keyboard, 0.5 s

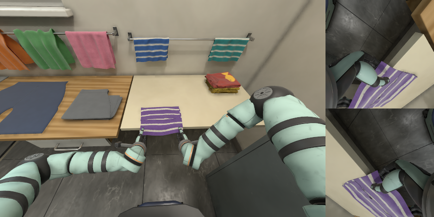R 98 526 308, -19 5 98, 1 100 -5, 13, tips 13 25 105, 18 51 106, 4 49 106. L -100 524 298, 9 3 100, 0 -100 3, 24, tips 13 -19 104, 18 -56 105, 4 -56 105. Base. Head -3 34. Camera 1271, 1 74 67, 100 -1 0

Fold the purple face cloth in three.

R> f1 s1 x13 thumb -1 10 -1 index 0 -9 -2 middle 0 -9 -1 L> f4 s1 k1 x16 thumb 0 -7 0 index 0 6 0 middle 0 8 0
